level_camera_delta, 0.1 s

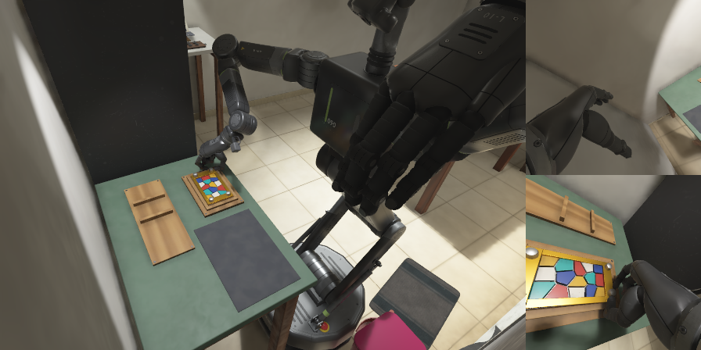R -142 732 867, -3 100 0, -100 -3 -2, 9, tips 18 29 107, 18 62 108, 7 44 63, -10 40 57, -22 41 51. L 133 178 231, 0 100 0, 85 0 52, 96, tips 15 12 123, 21 -106 124, 4 -106 125, -13 -107 122, -28 -104 102. Base. Camera 756, 4 65 76, 100 -6 0

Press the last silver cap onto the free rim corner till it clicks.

R500500500500500500501t500500500i500502499m500499507r500500505l501499503 B500500500
